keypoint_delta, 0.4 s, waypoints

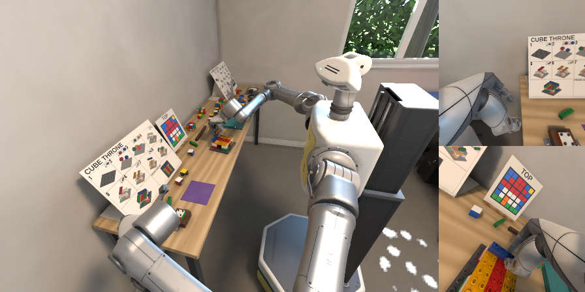R -61 633 1049, 0 100 10, -88 -5 47, 5, tips 16 35 133, 17 64 135, 7 48 68, -11 46 60. L -269 548 378, -1 87 49, 100 -1 3, 25, tips 14 -22 134, 16 -79 136, 7 -47 80, -11 -43 71. Base. Camera 711, -4 56 82, 100 7 0

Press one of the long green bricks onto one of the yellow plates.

R482457499517500502480499505t498488501i499514501m500499506r500497508 L500500500t500501500i500500500m500500500r500500500 B500500500
